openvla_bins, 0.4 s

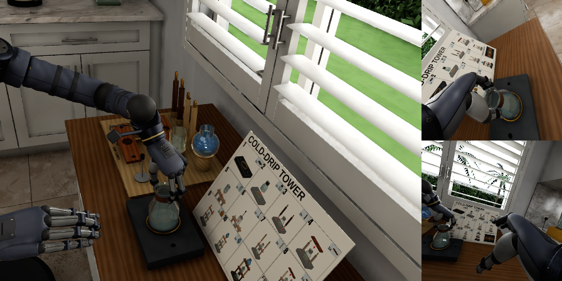R -251 160 666, 40 38 83, 88 -43 -22, 96, tips 15 -12 123, 21 106 124, 4 106 125, -13 107 122, -28 104 102. L -118 133 982, -10 83 55, -78 -41 48, 41, tips 16 -18 124, 24 -74 125, 7 -74 125, -10 -43 56, -22 -42 51. Base. Camera 1562, 10 -83 -55

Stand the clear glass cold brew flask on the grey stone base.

128 128 128 128 128 128 255 128 128 128 128 128 128 128 128 128 128 128 128 128 128 128 127 138 134 128 128 128 69 128 128 128 128 128 128 128 128 128 128 128 128 128 128 128 128 128 128
